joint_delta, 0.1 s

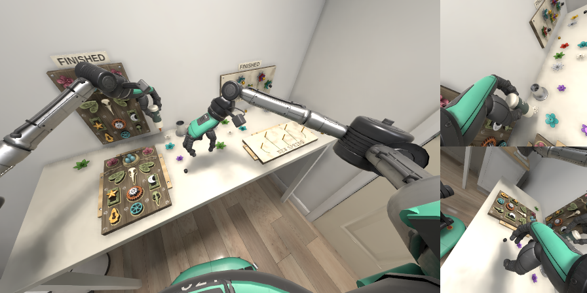R joints 72 38 -70 94 99 -70 -45, 463 -33 117, -1 1 -100, -7 100 1, 45, tips 15 17 125, 24 76 125, 6 76 125, -10 40 66, -22 39 59. L joints 68 35 -52 85 54 -63 16, 645 125 180, 15 -7 -99, -90 40 -16, 28, tips 15 -25 124, 24 -68 126, 6 -68 125, -10 -43 55, -22 -42 51. Torso joints 300. Base. Head -12 42. Camera 112 -17 497, 68 -15 -72, -21 -98 1

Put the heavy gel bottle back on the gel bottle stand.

R501501500502500500502501t500500500i500501500m500499500r500500500l500500500 L541416463409438519555485t501491498i499504499m500504499r500500500l501501501 B500500500 E500499
